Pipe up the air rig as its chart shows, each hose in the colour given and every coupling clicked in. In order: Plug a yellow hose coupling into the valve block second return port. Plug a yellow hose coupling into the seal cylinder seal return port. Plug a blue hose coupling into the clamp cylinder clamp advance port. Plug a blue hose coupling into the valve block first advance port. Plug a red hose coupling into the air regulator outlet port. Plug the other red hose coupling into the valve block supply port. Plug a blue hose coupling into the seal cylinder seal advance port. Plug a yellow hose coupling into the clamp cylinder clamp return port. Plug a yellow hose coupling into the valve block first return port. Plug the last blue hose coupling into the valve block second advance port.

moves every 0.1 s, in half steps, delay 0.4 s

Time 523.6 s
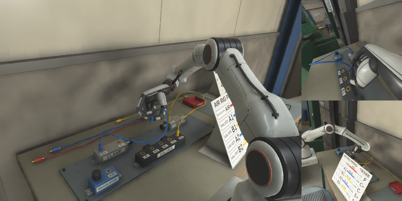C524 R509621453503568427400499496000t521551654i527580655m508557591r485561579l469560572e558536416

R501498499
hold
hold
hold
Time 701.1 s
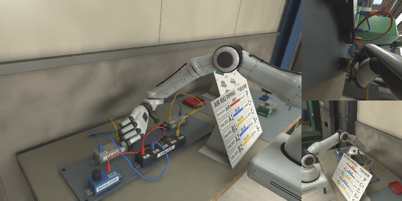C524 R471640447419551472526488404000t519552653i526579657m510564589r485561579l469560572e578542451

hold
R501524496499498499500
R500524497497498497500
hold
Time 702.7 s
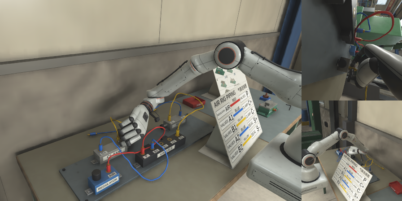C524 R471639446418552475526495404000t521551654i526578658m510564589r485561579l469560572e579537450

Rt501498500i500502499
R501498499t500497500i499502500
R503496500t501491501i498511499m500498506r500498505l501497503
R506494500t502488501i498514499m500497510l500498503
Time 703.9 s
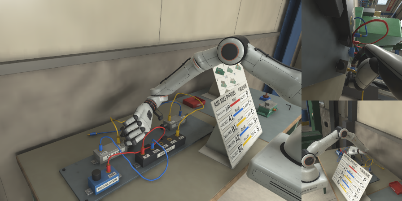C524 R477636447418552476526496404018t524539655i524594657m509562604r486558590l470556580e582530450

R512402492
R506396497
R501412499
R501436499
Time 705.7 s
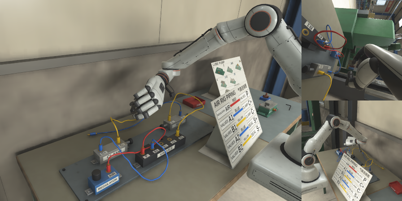C524 R487602443418552475526495404017t524539655i524594657m509561605r486557594l469555585e596507440

R509464585507518495500t500501499i500498499r500500499
R511462592507520493500t501506496i501492495m500500497r500501497l501501497
R511464594505522494500t500498500i500498500m500500501r501500500l501500500
R511470597505522494500t500501501r500500501
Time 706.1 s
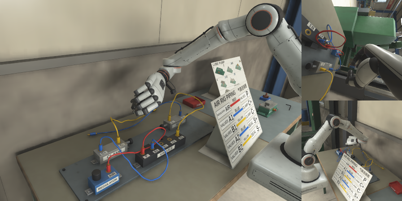C524 R487599449418554479522496403006t524547655i525586657m509561605r486557594l469555585e598506441

R514476600503524494500t500500501i500500501m500501502
R515482598501524496500t501510496i502490495m500501497r500500497l500501498
R515488598503524497500t500502499i500498499m500501500r500499500l500501500
R517490597503524497500t499499502i499503502r500500501l500500501
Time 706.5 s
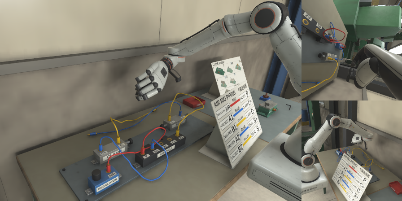C524 R489592470419558494508500400000t524550653i526581656m509561604r486557593l470555584e602504444

R517494597503526497500m500500503
R520500600501526499500t500498501i500503501m499500501
R518504598501526499500
R518512598501524499500
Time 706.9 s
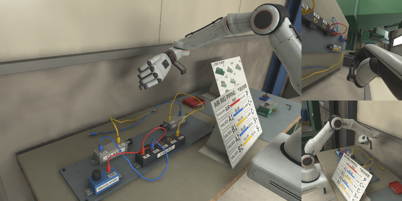C524 R491589492421561508491501400000t525554652i527577654m509562604r486557593l470556584e605506449

R520520597501524499500
R522532591501524499500
R522542588501524499500
R522554580501522499500
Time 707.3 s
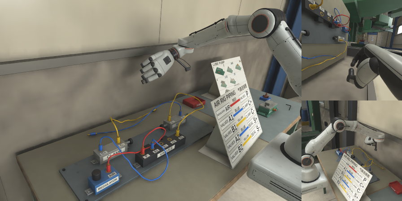C524 R495590515425562522473501404000t524551654i526582656m508562605r486557594l470555585e607509455

R520564573500520497500
R520574561499518499500
R519582553499516499500
R520592546500516497500
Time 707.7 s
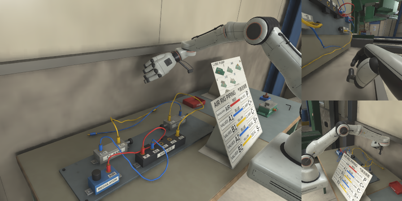C524 R500598536431564533457501409000t524551654i526582656m508562605r486557594l470555585e608517463

R517592538500514497500
R517598526498512496500
R513594518497510497500
R509580508
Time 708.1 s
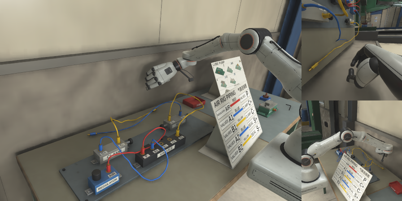C524 R504615550436566540447500415000t524551654i526582656m508562605r486557594l470555585e608527471

R501556501
R500526497
R501508496
hold
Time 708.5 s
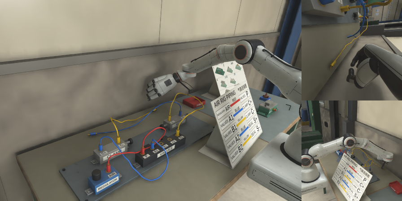C524 R507635556441569543440499420000t524551654i526582656m508562605r486557594l470555585e607539476

hold
hold
hold
R500498497i501500500
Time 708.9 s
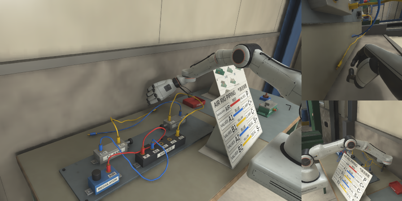C524 R507641556441568543440499420000t524551654i526582656m508562605r486557594l470555585e606544478

Rm499500500
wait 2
R500518503
R497540506501500499500
R499546504
R499534501i499500500m501500500
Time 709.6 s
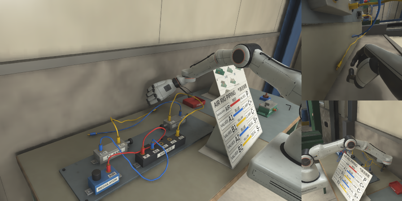C524 R507641556441568544440499420000t524551654i527582656m507562605r486557594l470555585e606544477

R504526498
R507524495
R516512488i499500500
R527502479
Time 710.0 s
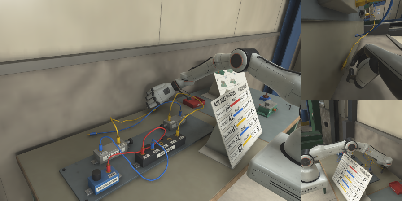C524 R506648557442569543440500420000t524551654i527582656m507562605r486557594l470555585e605549479

R533498476
R529498478
R516498485
hold
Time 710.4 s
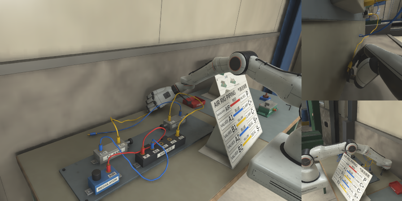C524 R508653556442568544440500420000t524551654i526582656m508562605r486557594l470555585e605551479

hold
R500476497500502497500t500497500i499503500
R499448499500504497500t500491500i499509500
R494422503501508499500t500489501i499511500
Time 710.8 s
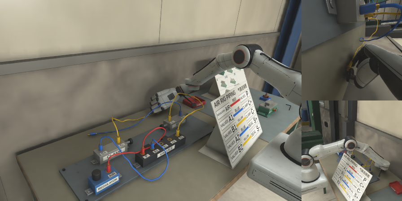C524 R513653552441568544440500420000t524551654i526582656m508562605r486557594l470555585e607544478

R492412506501512499500i499508500
R490404507500516500500t500496500
R492400509499518501500
R495400506497520500500
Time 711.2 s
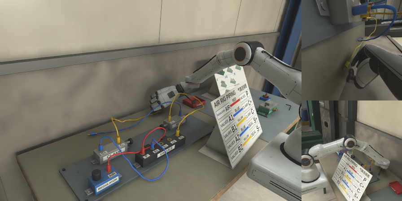C524 R513648552443569545439501421005t524548654i525585656m508562605r486557594l470555585e608540477

R492404503497524500500
R492406500499528501500
R494416497496530502500
R497430497496532502500
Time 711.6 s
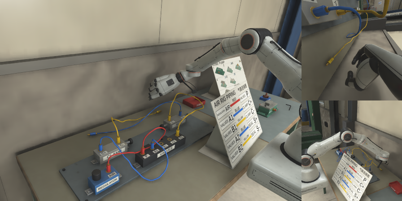C524 R511628554448568551430501428017t524540654i525593656m508562605r486557594l470555585e609526471

R498444496496532502500
R498458493496532502500
R500466492496534502500
R501474490497534500500
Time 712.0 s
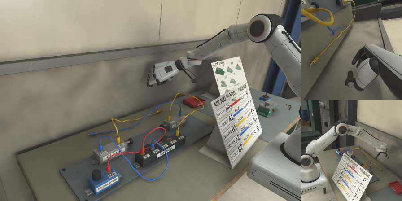C524 R510609555459570559417498444017t524539654i525593656m508562605r486557594l470555585e611513461

R504482490497532500500
R504488490499532501500
R504494490499532501500
R505498488497532500500
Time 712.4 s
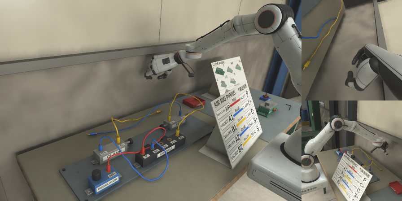C524 R511599554476572565405495470017t524539654i525593656m508562605r486557594l470555585e612503451

R505500488496532502500
R507506487497532500500
R508510488497534500500
R507516487497534500500
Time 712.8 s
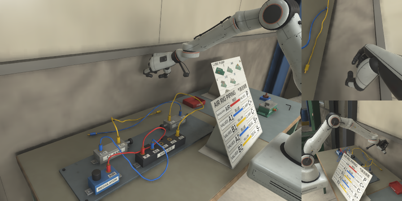C524 R512597553489573567401494490017t524539654i525593656m508562605r486557594l470555585e611501446

R509524487499532499500
R509536487499532499500
R509548490497534497500
R511564491497532494500
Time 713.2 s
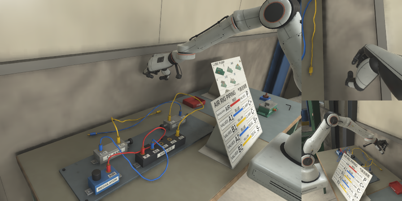C524 R514598550504576565401492515017t524539654i525593656m508562605r486557594l470555585e609500442

R509582490498530493500
R507590495501526493500
R506594500501522493500
R503594503501518493500
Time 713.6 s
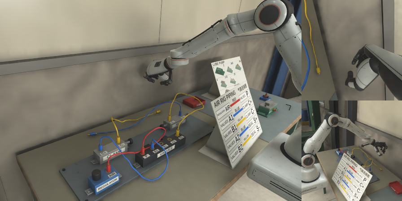C524 R517606548520577560408493539017t524539654i525593656m508562605r486557594l470555585e603502442

R500588503503512494500
R499570501504508496500
R500548500
R499524499503500500500
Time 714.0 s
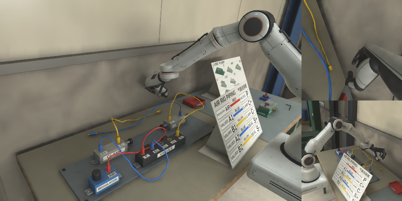C524 R519625547536577553418498558017t524539654i525593656m508562605r486557594l470555585e593513445

R501508499
hold
hold
hold
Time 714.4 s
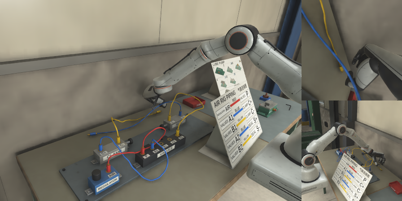C524 R519640547542575551423500564017t524539654i525593656m508562605r486557594l470555585e585524448

hold
hold
R504498501
hold
hold
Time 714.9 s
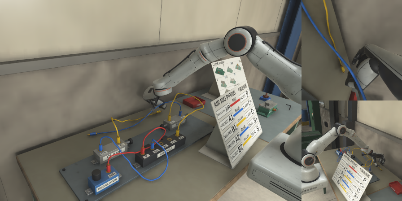C524 R519642547542575552423500563017t524539654i525593656m508562605r486557594l470555585e585525449

hold
R503512503500510500500
R506526505501518499500
R509536505501520499500
R509534505500518500500
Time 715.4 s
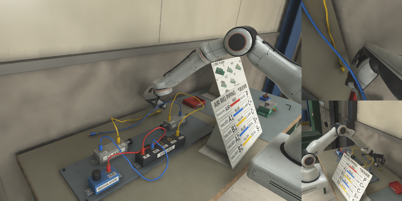C524 R519642547542575552423500563017t524539654i525593656m508562605r486557594l470555585e585525449

R506528503500512500500
R504526501500506500500
R503522500
R503520500
